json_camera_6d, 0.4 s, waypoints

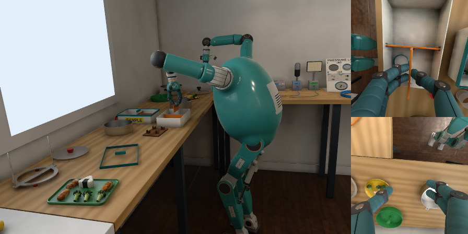R 236 -349 2269, -2 96 27, -16 27 -95, 70, tips 0 -44 146, 12 43 147, -12 43 147. L 2 -82 1868, 13 98 17, -95 7 30, 0, tips 0 9 144, 12 -7 146, -12 -7 146. Base. Camera 507, -7 -96 -26
{"right": {"position": [0.236, -0.349, 2.269], "rotation": [0.987, 0.059, -0.148, -0.159, 0.267, -0.950], "gripper": 0.070, "thumb": [0.000, -0.044, 0.146], "index": [0.012, 0.043, 0.147], "middle": [-0.012, 0.043, 0.147]}, "left": {"position": [0.002, -0.082, 1.868], "rotation": [-0.283, 0.205, -0.937, -0.951, 0.070, 0.302], "gripper": 0.000, "thumb": [0.000, 0.009, 0.144], "index": [0.012, -0.007, 0.146], "middle": [-0.012, -0.007, 0.146]}, "base": [0.000, 0.000, 0.000]}

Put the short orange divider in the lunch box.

{"right": {"position": [0.236, -0.348, 2.269], "rotation": [0.987, 0.058, -0.149, -0.159, 0.267, -0.950], "gripper": 0.070, "thumb": [0.000, -0.044, 0.146], "index": [0.012, 0.043, 0.147], "middle": [-0.012, 0.043, 0.147]}, "left": {"position": [0.002, -0.073, 1.873], "rotation": [-0.281, 0.231, -0.931, -0.950, 0.068, 0.304], "gripper": 0.000, "thumb": [0.000, -0.005, 0.137], "index": [0.012, 0.005, 0.141], "middle": [-0.012, 0.004, 0.141]}, "base": [0.000, 0.000, 0.000]}
